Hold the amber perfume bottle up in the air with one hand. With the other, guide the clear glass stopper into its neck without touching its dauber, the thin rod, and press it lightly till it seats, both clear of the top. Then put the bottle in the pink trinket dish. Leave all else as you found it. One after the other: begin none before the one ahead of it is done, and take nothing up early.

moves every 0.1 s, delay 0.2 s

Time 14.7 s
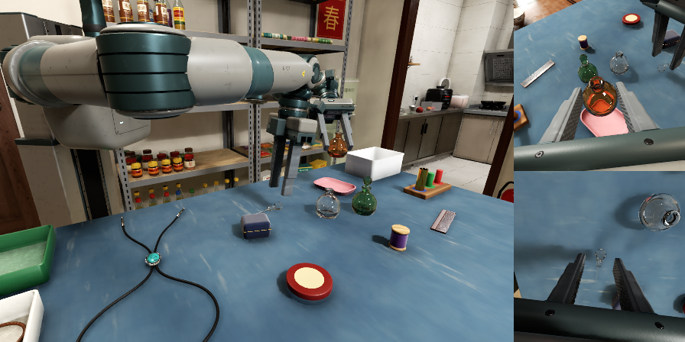C520 R518564393487599493546500411046e471499334 L560545422500560420400500500053e504512540

hold
R499499500
R499499499
L498499499
hold
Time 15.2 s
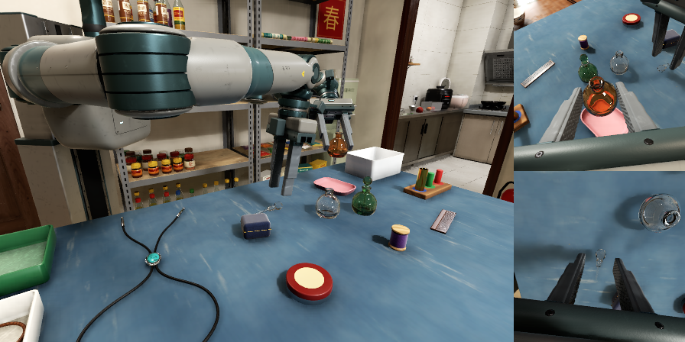C520 R519564393487599493546500411046e471499334 L560545422500560420400500500053e504512540

hold
hold
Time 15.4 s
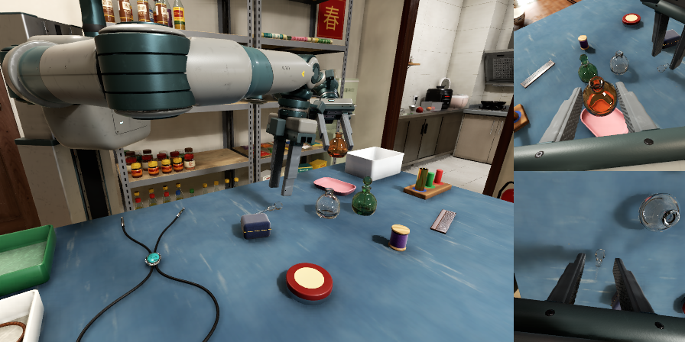C520 R518564393487599493546500411046e471499333 L560545421500560420400500500053e504512540

hold
R499505500
R499511500
R498520499500501500500
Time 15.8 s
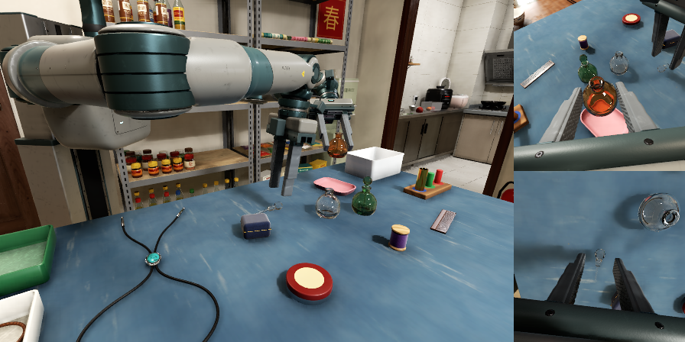C520 R519564393487599493545500411046e471499333 L560545421500560420400500500053e505512540

R498525499
R499524499
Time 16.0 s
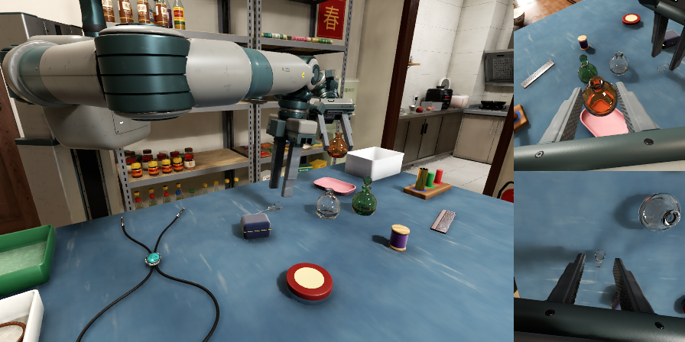C520 R518566393487599493545500411046e471501333 L560545421500560420400500500053e504512540

R499521500
R499514501
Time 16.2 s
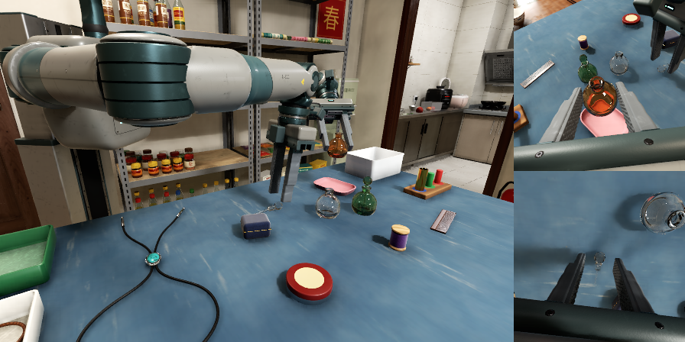C520 R518569393487599494545500411046e471502333 L560545421500560420400500500053e505512540

R499509501 L499498501
hold
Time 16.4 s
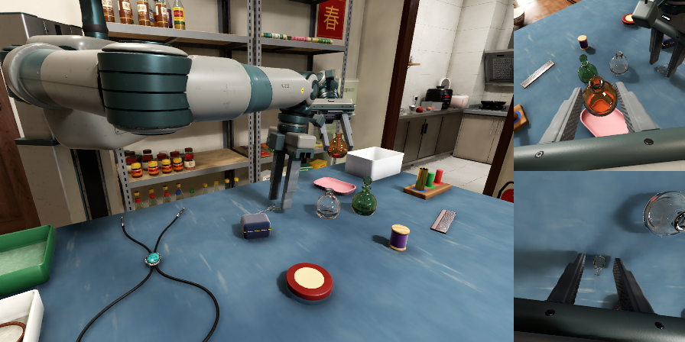C520 R518573392487599494545500411046e471504333 L560545421500560420400500500053e505512540

hold
hold
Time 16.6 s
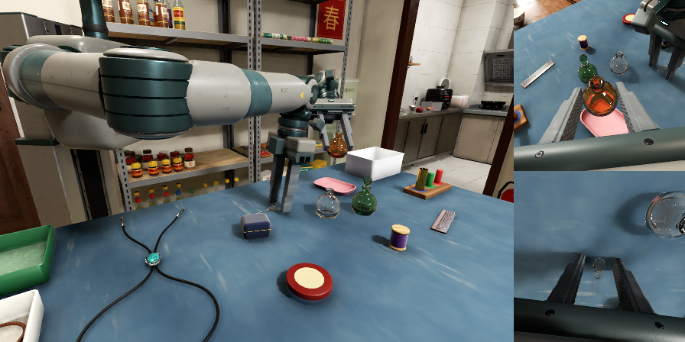C520 R518575392487599494545500411046e470505333 L560545421500560420400500500053e504512540

R499499500500500500464
hold
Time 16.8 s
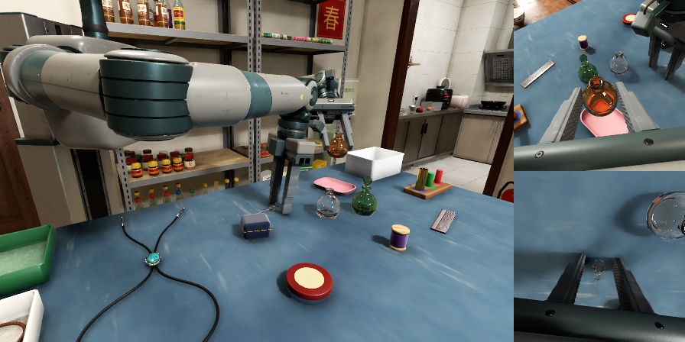C520 R518575392487599494545500411046e470505333 L560545421500560420400500500053e504512540

hold
hold
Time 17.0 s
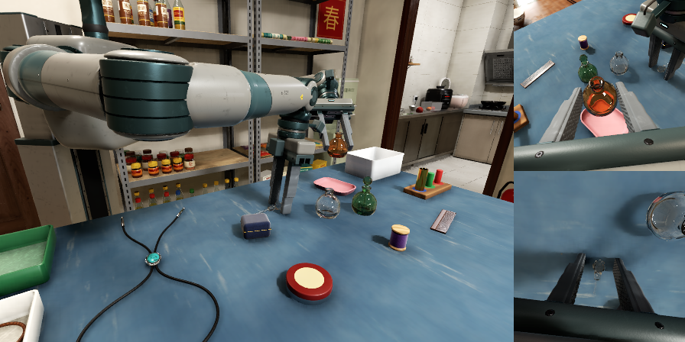C520 R518575393487599494545500411034e470505333 L560545421500560420400500500053e504512540

R499498501
R499493501500500499500
R500484501501500498500
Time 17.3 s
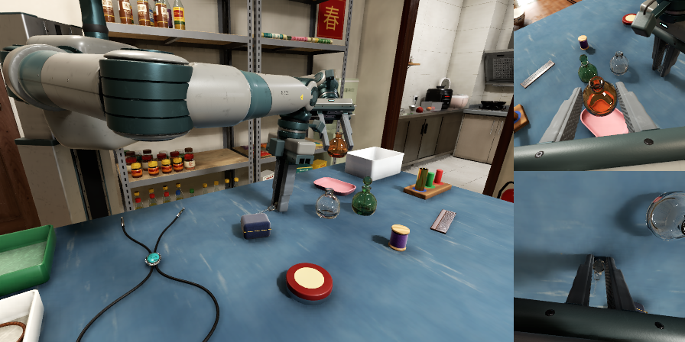C520 R518576392487599494545500411019e470505333 L560545421500560420400500500053e504512540

R501471501502500495500
R502458502504500492500e491480488
